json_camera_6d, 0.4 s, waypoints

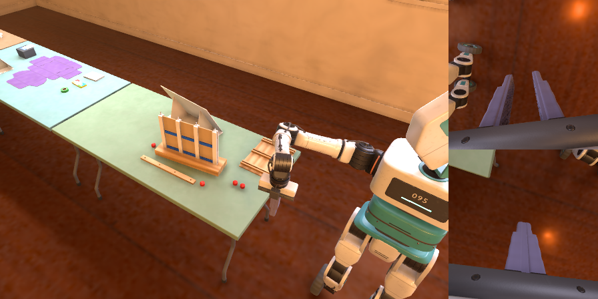R 186 237 1195, -1 75 66, 91 29 -31, 0. L 800 581 816, -1 75 67, -28 64 -72, 32. Base. Camera 1334, 1 -75 -66
{"right": {"position": [0.186, 0.237, 1.195], "rotation": [0.421, -0.594, 0.685, 0.907, 0.287, -0.308], "gripper": 0.000}, "left": {"position": [0.800, 0.581, 0.816], "rotation": [0.959, 0.193, -0.206, -0.283, 0.637, -0.718], "gripper": 0.032}, "base": [0.000, 0.000, 0.000]}

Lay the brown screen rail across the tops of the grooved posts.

{"right": {"position": [0.186, 0.237, 1.195], "rotation": [0.421, -0.595, 0.684, 0.907, 0.287, -0.308], "gripper": 0.000}, "left": {"position": [0.798, 0.581, 0.816], "rotation": [0.959, 0.193, -0.207, -0.283, 0.638, -0.717], "gripper": 0.032}, "base": [0.059, -0.003, -0.094]}
